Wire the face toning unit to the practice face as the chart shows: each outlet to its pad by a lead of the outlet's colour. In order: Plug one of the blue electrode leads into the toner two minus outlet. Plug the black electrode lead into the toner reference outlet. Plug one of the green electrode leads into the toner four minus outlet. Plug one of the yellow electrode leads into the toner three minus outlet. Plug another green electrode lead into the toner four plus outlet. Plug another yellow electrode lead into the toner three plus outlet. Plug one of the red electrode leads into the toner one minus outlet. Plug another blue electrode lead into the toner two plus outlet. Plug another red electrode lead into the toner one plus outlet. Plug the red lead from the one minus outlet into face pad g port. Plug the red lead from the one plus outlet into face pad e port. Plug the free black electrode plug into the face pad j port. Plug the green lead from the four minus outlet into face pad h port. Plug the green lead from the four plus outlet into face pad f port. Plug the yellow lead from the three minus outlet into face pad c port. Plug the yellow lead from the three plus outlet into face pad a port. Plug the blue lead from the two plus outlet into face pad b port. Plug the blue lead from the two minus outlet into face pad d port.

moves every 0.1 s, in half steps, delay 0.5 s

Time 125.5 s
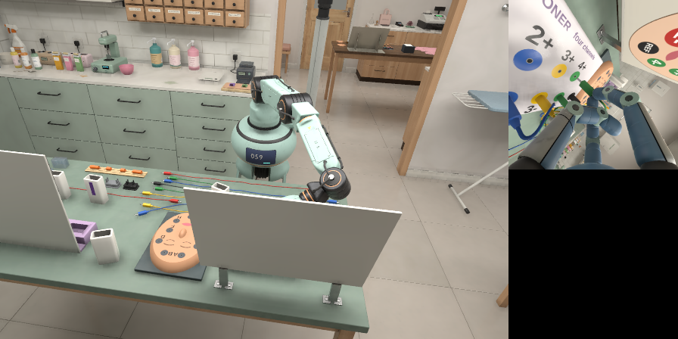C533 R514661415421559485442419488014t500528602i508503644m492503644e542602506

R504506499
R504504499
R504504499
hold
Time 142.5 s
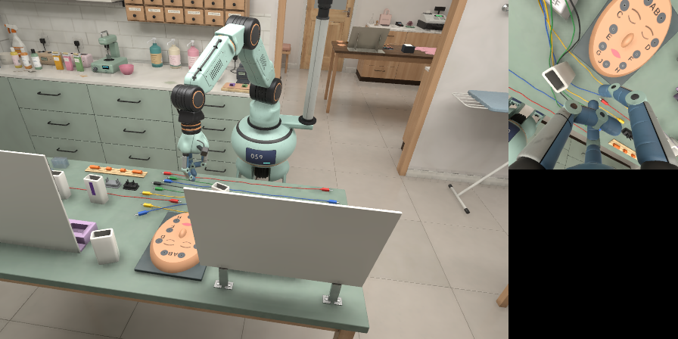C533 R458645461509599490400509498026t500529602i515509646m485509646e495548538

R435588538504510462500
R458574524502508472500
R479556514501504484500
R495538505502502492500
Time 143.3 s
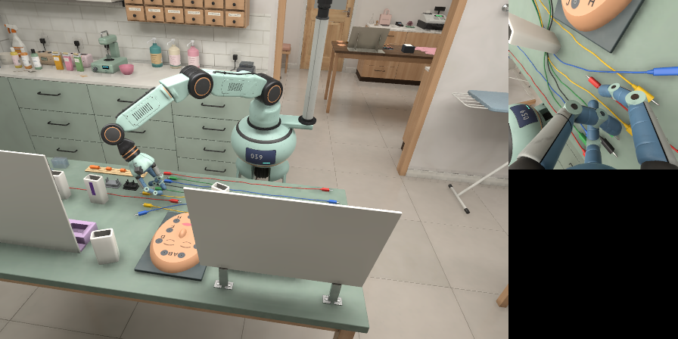C533 R426674479562578488423563514026t500528602i515509646m485509646e452592537

R500502500
hold
hold
R515512499498498500500
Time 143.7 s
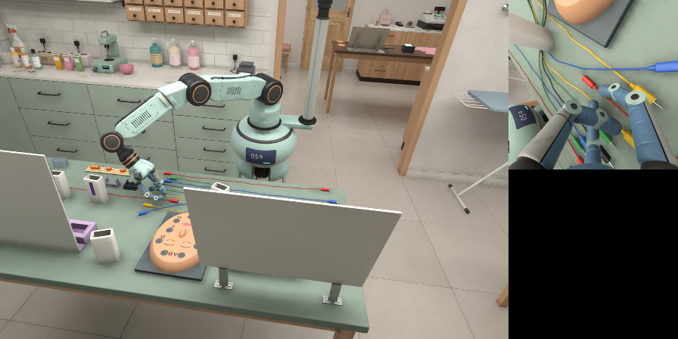C533 R426679480563577488425564514026t500529602i515509646m485509646e450599537

R527524499498494500500
R527526499
R519520498
R509512498
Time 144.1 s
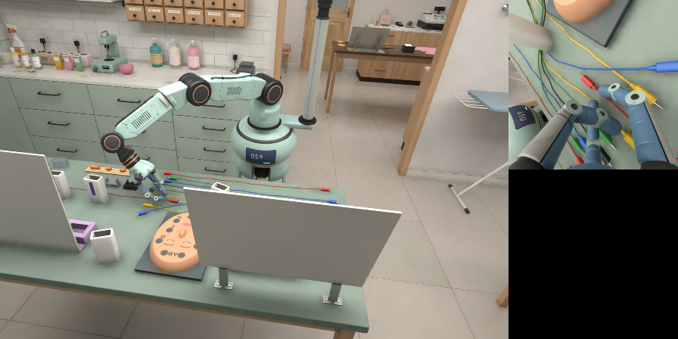C533 R426680480563577488425564514026t500529602i515509646m485509646e450599537

hold
R502504500i501502502m499502502
Ri501503503m499504502
Ri502505503m498506503
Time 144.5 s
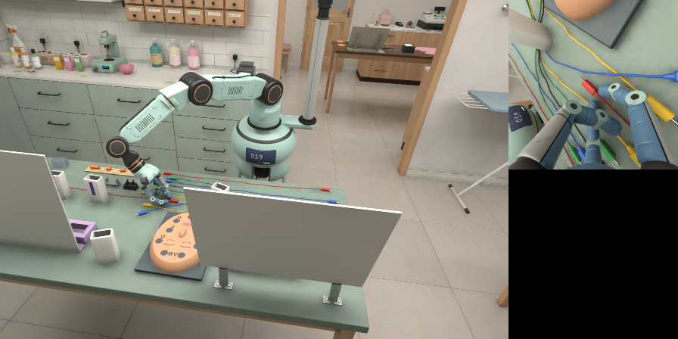C533 R431684480564576489424564512026t500529602i515509646m485509646e451598535

Ri492498501m508499501
Ri481491488m519491488
Rm518492488
Ri487495491m512495491
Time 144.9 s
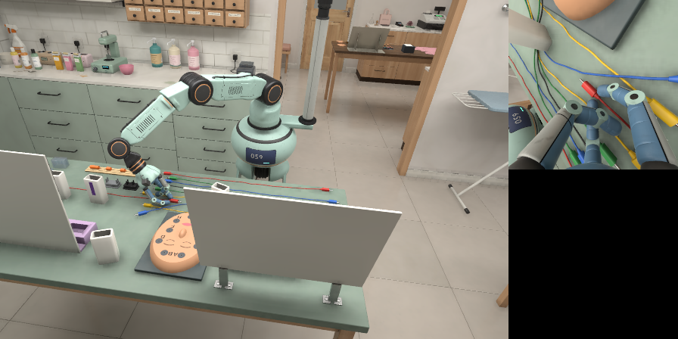C533 R431685480563577489424564512024t500529602i514507646m486507646e452597535

Ri490500495m510500495
hold
Rm509501496
Rt500500499m509500496
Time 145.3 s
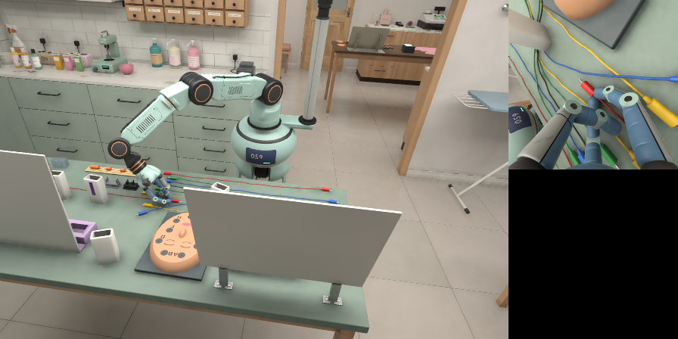C533 R431685480564577489424564512014t500529602i508503645m492503644e452597535

Ri491499496
hold
hold
R502474500500500502500
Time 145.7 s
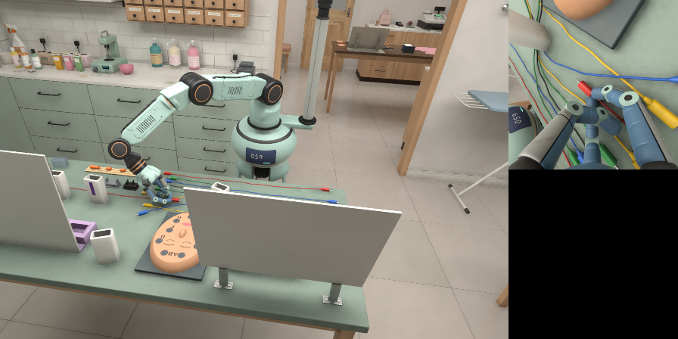C533 R431685480564576489424564512013t500528602i508501643m492502643e452597535

R504444499501498506500
R515414499500496512500
R527394499498496518500
R537380499497494524500
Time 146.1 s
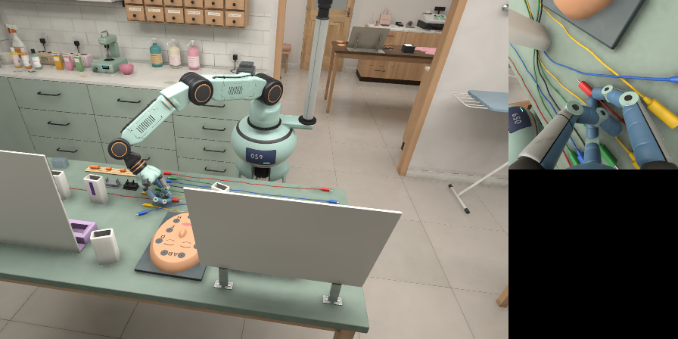C533 R431685480564576489424564512014t500529601i508502644m492502643e452597535

R543376499497494526500
R543372499497494526500
R541372498499492526500
R537372497499492526500
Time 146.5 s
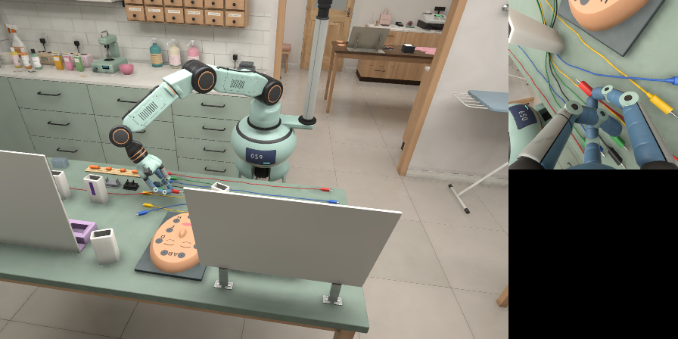C533 R433672479558580490420559511014t500529601i508502644m492503643e455586536

R535374497499494526500
R533370497499494526500
R532370494497494526500
R532370492497492526500
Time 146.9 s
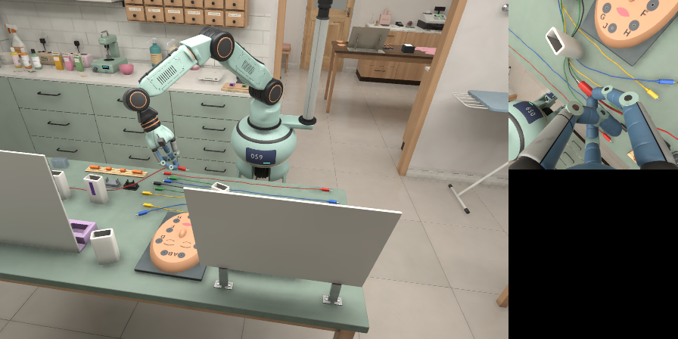C533 R442645479542590490410543506014t500528601i507502644m492503643e471558541

R535374491499492526500
R538378483499494526500
R546382475497494526500
R560404457497494526500
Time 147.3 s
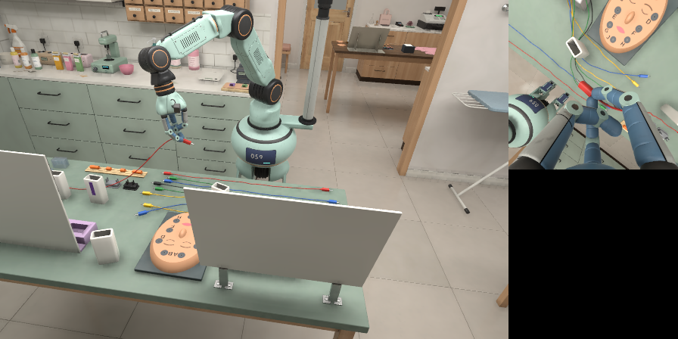C533 R449617478523597490403523501013t500529601i507502644m492503643e487542550

R576432440497494526500
R590482429496494528500
R598530430496494528500
R602560441497494526500
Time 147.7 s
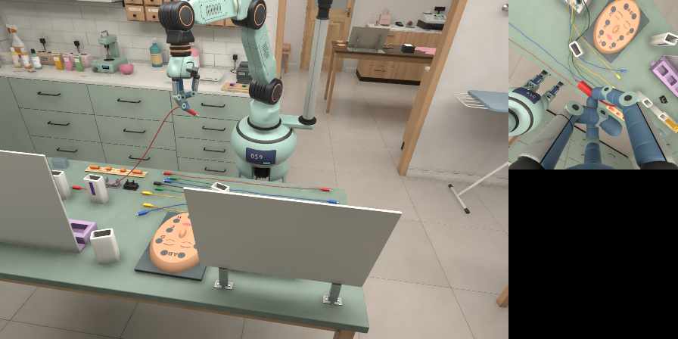C533 R456589475504599488400503495013t500528601i507502643m492503643e499534556

R599572455497494526500
R599582463497492526500
R600586469495492525500
R597586473495492525500
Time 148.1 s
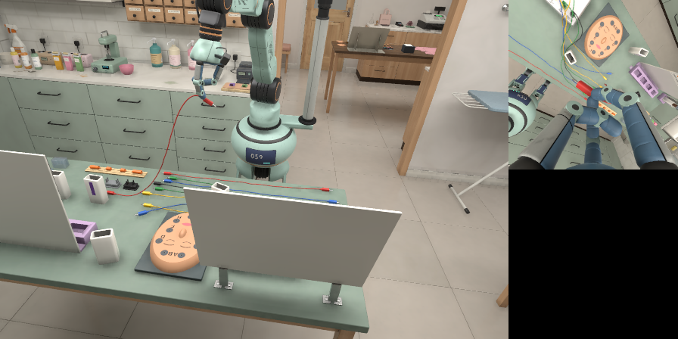C533 R473580462484598486402483491012t500529601i506502643m493503643e507533554

R595588473497494526500
R594590470497494526500
R592590468497492526500
R591588465495492525500
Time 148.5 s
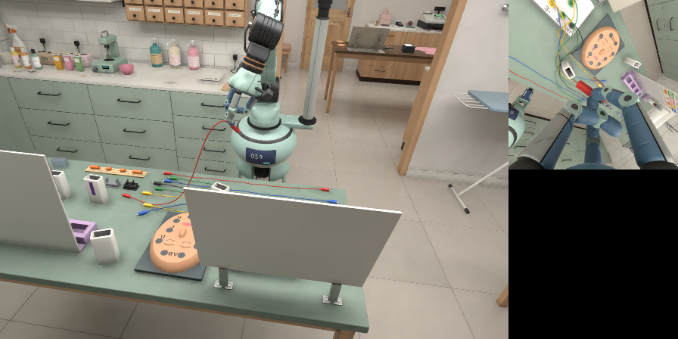C533 R494596453466592483408463487012t500529601i506502643m493503643e517534551

R592588462494494527500
R590592457496494528500
R587594453497492526500
R579594451495492525500
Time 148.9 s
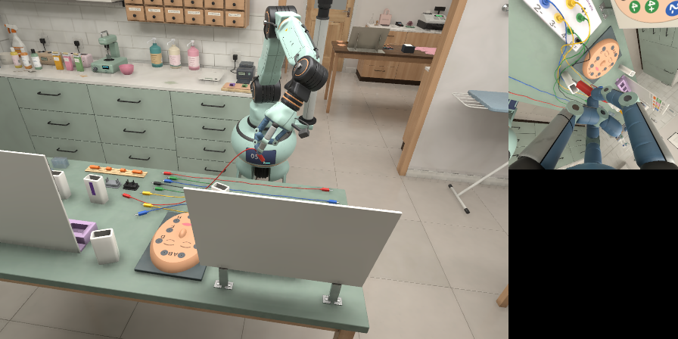C533 R514615446449583479418445483012t500528601i506502643m493503643e527539543

R569592453495494525500
R551586461496494522500
R529572469497494514500
R512550482498496508500
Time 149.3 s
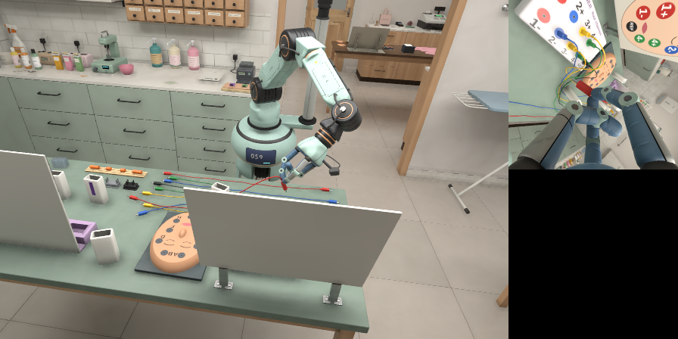C533 R534634437434571474432429481012t500529601i506502643m493503643e541554529

R502532490
R497520495
R496514497
hold
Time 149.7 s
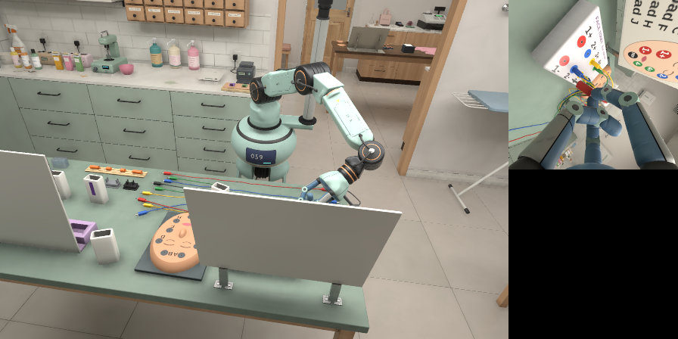C533 R547653428424558470445418481012t500528601i506502643m493503643e556579518

R500502500
hold
hold
hold
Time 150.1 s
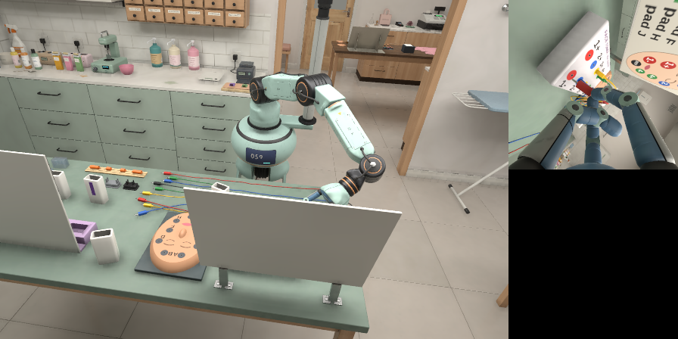C533 R547660426423556469448417480012t500529601i506502643m493503643e558588515

R490504498496500499500
R482508496494500499500
R482512498496500499500
R485514501
R487512503
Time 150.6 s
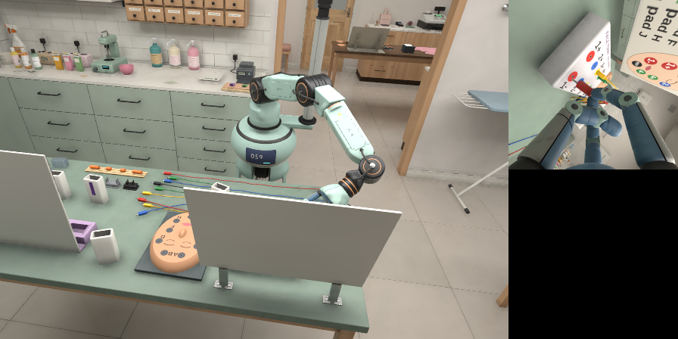C533 R547660426423556469448417480012t500528601i506502643m493503643e558588515

R487510503
R491508502
R498506500
R504504501
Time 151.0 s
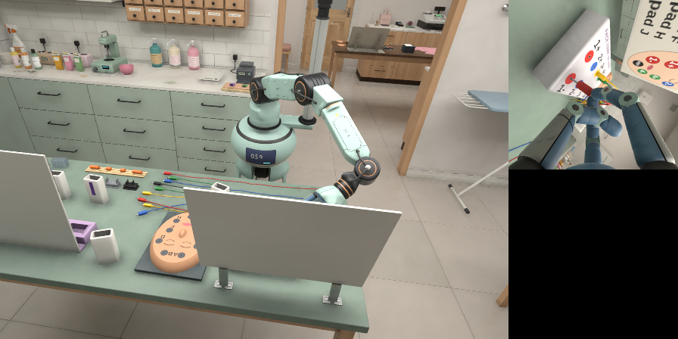C533 R544662425424556467447417483012t500529601i506502643m493503643e556587515

R510504502
R512504502
R509502504
R505502503
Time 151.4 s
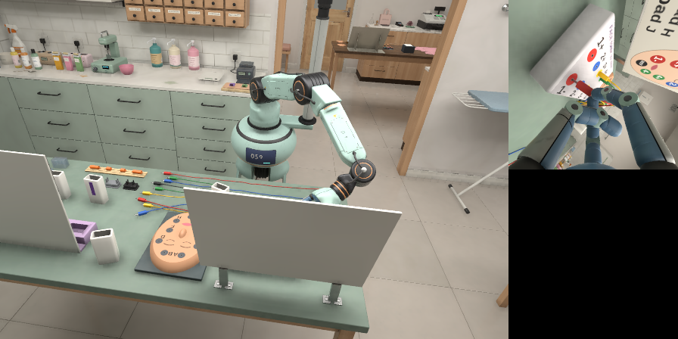C533 R542664426424555467447417483012t500529601i506502643m493503643e555587514

R504502501
hold
hold
R502508500
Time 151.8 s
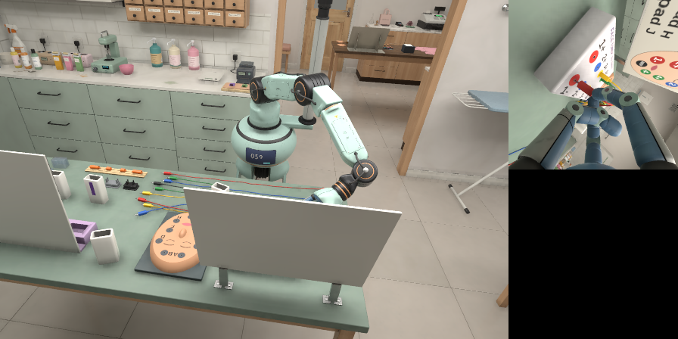C533 R543664426424555467447417483013t500528601i507503644m494504643e556587515

R502514500
R504520501t500500501
R506524501i492496495
R508524502m508495495
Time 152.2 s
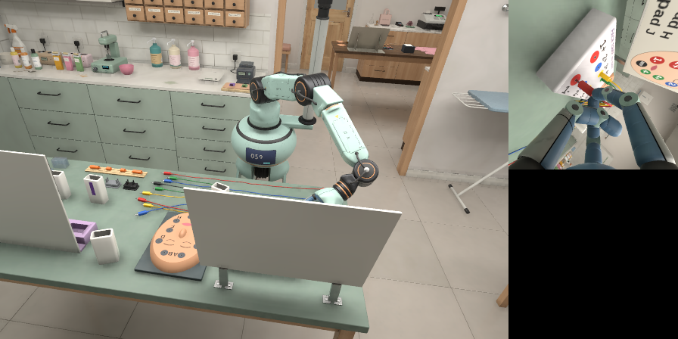C533 R544664426424555467447417483013t500529601i507503644m494504643e557587515

R508524502500500498500t500500499i492493494m507493495
R498520502i491491494m507491495
R488516500
R488498498
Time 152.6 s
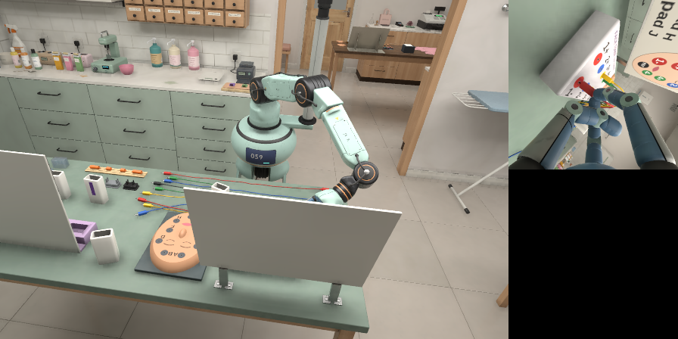C533 R544666427423555467447417483015t500528602i507506644m493507644e557589514

R493488496
R496488497t500500501
Ri491498496m508499496
Ri492501496
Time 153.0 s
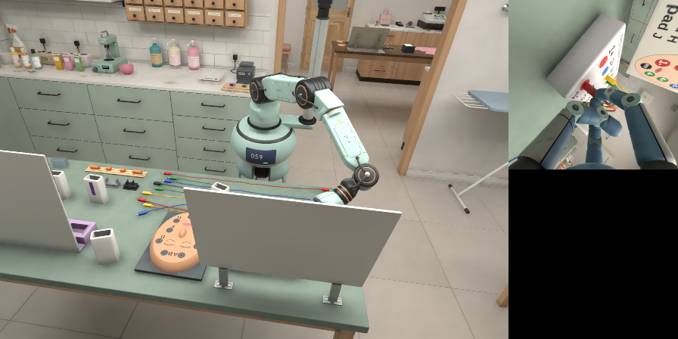C533 R545668427424555467447417484017t500529601i508507645m492508644e558590514

R500498500
hold
Rt500500499i509505501m491505501
Ri509505499m491505499
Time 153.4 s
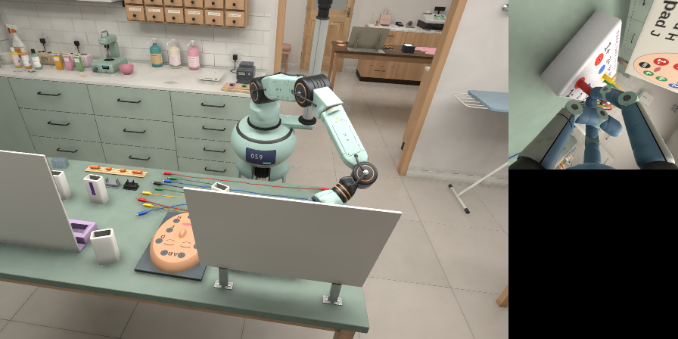C533 R544667427424556467447417483012t500529602i507500643m493501643e557589514

Ri510504499m491505499
Ri508505502m492505502
Ri503504504m497503504
Rt500500501i500503504m500502504
